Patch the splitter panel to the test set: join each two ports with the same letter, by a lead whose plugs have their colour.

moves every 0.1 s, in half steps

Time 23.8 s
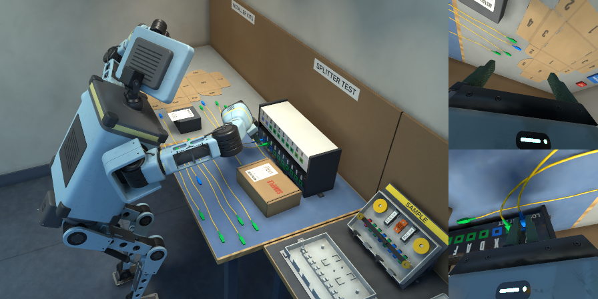C537 R539772628544587520461499592011e504709543 L440719714529592525435500576110e365713720

R512500504
R513500506
R515498505
R517498504
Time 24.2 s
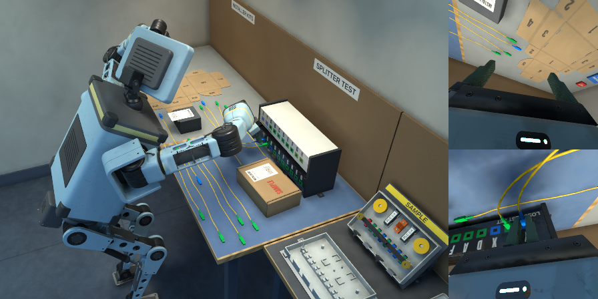C537 R541772629543588519460499592011e503710544 L440719714529592525435500576110e365713720

R519500504
R521500503
hold
R515498502
hold
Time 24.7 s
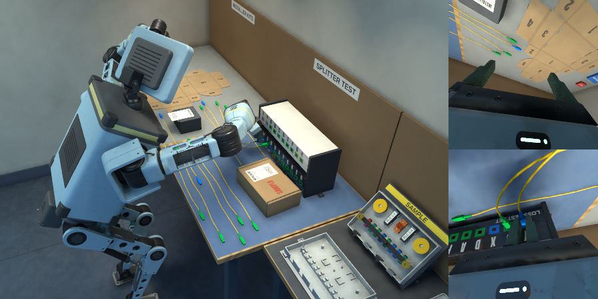C537 R542772630543588519460499592011e503711545 L440719714529592525435500576110e364713720

hold
R512500500
R507500500
R503500498
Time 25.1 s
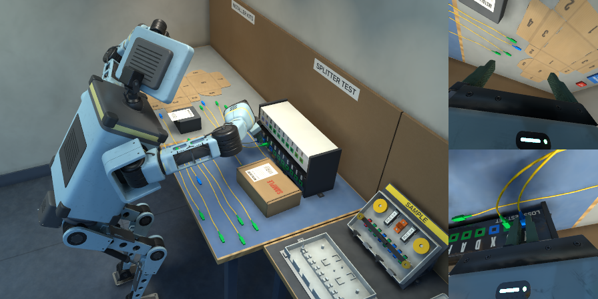C537 R542772630543588520460499592011e503711544 L440719714529592525435500576110e365713720

R499500498
hold
hold
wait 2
R498498497500502500510
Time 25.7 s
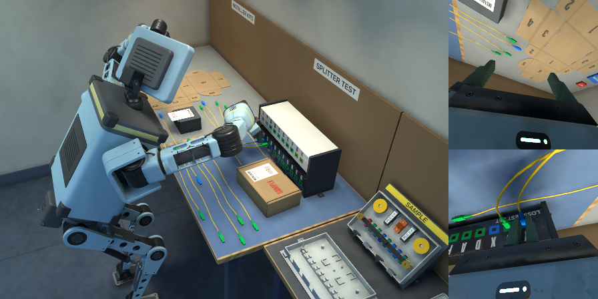C537 R542772630544587520460499592011e504711544 L440719714529592525435500576110e365713720

R498498497500502500508
R500498500500500500500
hold
R497496499500502500500
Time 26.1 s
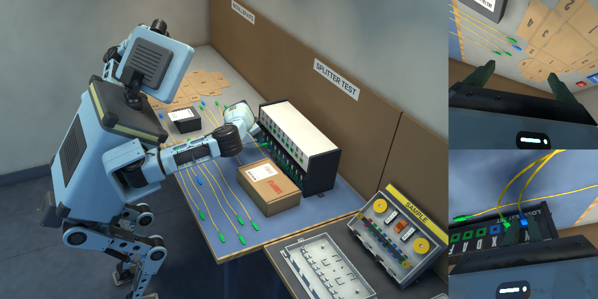C537 R541771629544587520461499592019e503710544 L440719714529592525435500576110e365713720

R494488494500506500500
R491480489500516500500
R486480483500528500500
R482484479500536500500e490474511
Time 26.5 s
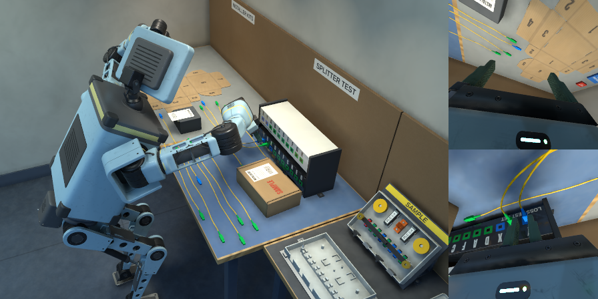C537 R539768627547587514472499596019e503708544 L440719714529592525435500576110e365713720

R480488472500538500500
R481494470500538500500
R482498469500538500500
R482502469500538500500
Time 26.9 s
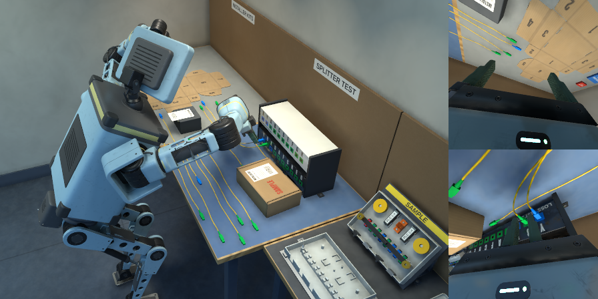C537 R535766621549587501501499600019e501704545 L440719714529592525435500576110e365713720

R484504468498538501500
R484504468498540501500
R484506468500540500500
R484508468500538500500
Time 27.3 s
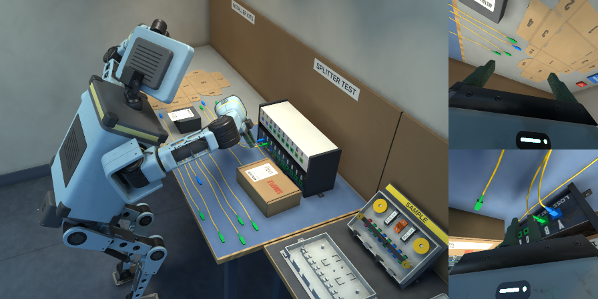C537 R532767614547587487526500596019e501703546 L440719714529592525435500576110e365713720

R484508468500538500500
R484510468500538500500
R484510468498538501500
R487512468498538501500
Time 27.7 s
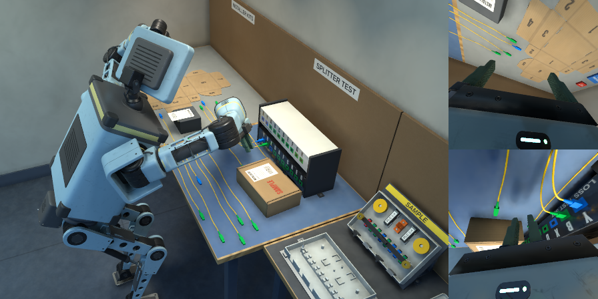C537 R528769606541587473556500583019e501704547 L440719714529592525435500576110e365713720

R487512468500538500500e500502504
R487512468500538500500
R485512469500538500500
R484514468500538500500
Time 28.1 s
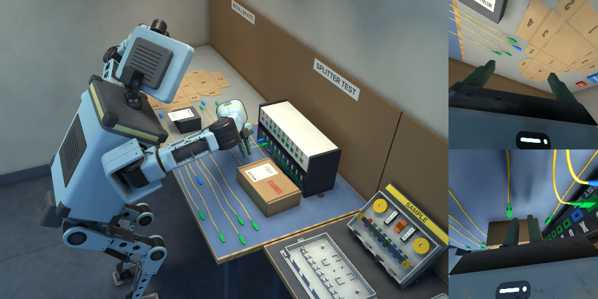C537 R525772600532587462577500564019e501705546 L440719714529592525435500576110e364713720

R487512468500538500500
R489512472498536501500
R489512476498530501500
R493510481500520500500
